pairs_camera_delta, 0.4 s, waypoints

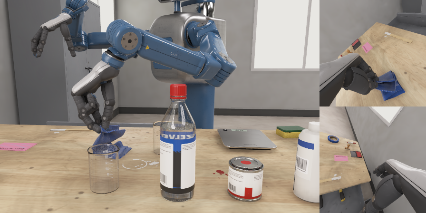R -489 -251 1232, 0 98 18, -77 12 -62, 136, tips 21 -15 175, 30 148 177, 6 149 178, -18 150 173, -40 147 146. L -180 58 801, 14 98 14, 97 -11 -22, 0, tips 20 -55 177, 33 -70 178, 10 -73 179, -15 -61 79, -32 -59 72. Camera 1199, 0 -98 -18

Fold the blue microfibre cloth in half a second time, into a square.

R: position x=+0 y=+0 z=+0 | L: position x=-53 y=-12 z=+6 rotation rx=-1.4 ry=+1.5 rz=-7.8 thumb thumb_x=+6 thumb_y=-42 thumb_z=-20 index index_x=-5 index_y=+21 index_z=-9 middle middle_x=-4 middle_y=+21 middle_z=-12 ring ring_x=+0 ring_y=+0 ring_z=+0 little little_x=+1 little_y=+0 little_z=+0
